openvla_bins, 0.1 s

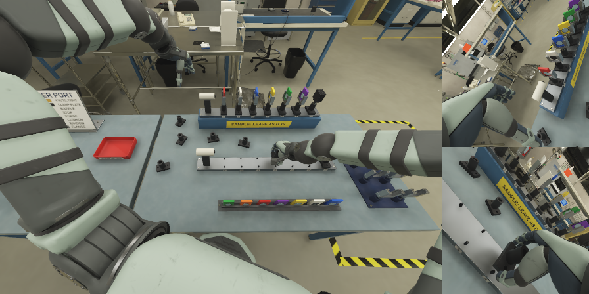R 240 43 630, 1 60 80, -2 -80 60, 54, tips 13 8 104, 20 74 105, 5 74 105, -9 36 47. L -131 -260 551, 0 59 81, -34 76 -55, 81, tips 13 10 103, 18 -89 104, 3 -89 105, -11 -90 102. Base. Head 20 54. Camera 598, 0 -59 -81

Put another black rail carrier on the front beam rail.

128 129 130 128 128 128 122 128 128 128 128 128 128 128 128 128 128 128 128 128 128 128 128 128 128 255 128 128 128 128 128 128 128 128 128 128 128 128 128 128 128 128 128
